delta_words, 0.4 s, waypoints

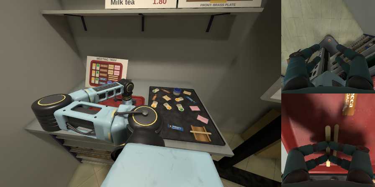R -81 499 443, 0 100 0, 11 0 99, 0, tips 19 -8 110, 19 8 109, -19 8 109, -19 -8 109. L -246 246 -348, 0 100 0, -63 0 78, 40, tips 19 28 131, 19 -28 131, -19 -28 131, -19 28 131. Base. Head -83 37. Camera 1316, 0 60 80, 100 0 0

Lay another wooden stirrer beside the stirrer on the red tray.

R right 1 down 17 tipaway 0 close 1t500503498i500498498m500498498r500502498 L right 0 open 1t500500500i500500501m500500501r500500501 B500500500
